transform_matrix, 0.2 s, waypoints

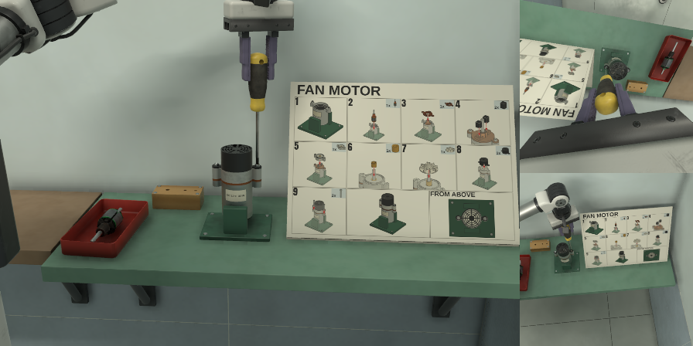R 697 -365 300, 0 1 -100, -35 94 1, 32. Camera -285 -422 472, 94 5 -34, 6 -100 0
matrix: -0.936 -0.352 0.004 0.697 -0.352 0.936 0.008 -0.365 -0.007 0.006 -1.000 0.300; gripper: 0.032

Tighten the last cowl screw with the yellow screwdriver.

matrix: -0.985 0.172 -0.003 0.697 0.172 0.985 0.000 -0.367 0.003 -0.001 -1.000 0.298; gripper: 0.023
